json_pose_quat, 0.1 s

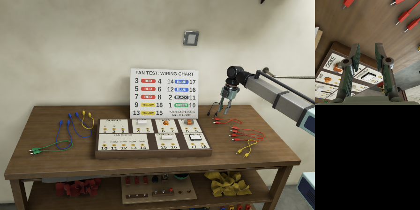R 693 346 131, -11 14 -98, -78 -62 0, 27. Base. Camera -572 987 884, 86 -18 -49, -15 -98 9
{"arm": {"position": [0.693, 0.346, 0.131], "rotation": [0.040, -0.897, 0.434, 0.079], "gripper": 0.027}, "base": [0.000, 0.000, 0.000]}

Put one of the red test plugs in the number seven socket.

{"arm": {"position": [0.712, 0.320, 0.116], "rotation": [0.116, -0.821, 0.531, 0.177]}}
